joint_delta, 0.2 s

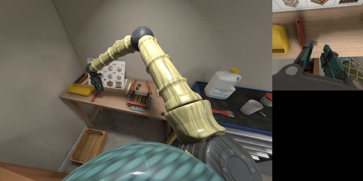R joints 107 11 43 76 123 56 -75, 865 -28 114, -2 -1 -100, -85 -52 2, 31. Torso joints 792. Base. Head -27 46. Camera 122 -37 781, 62 -32 -72, -45 -89 0

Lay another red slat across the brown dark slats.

R438464526406487510372500 T501 B500500500
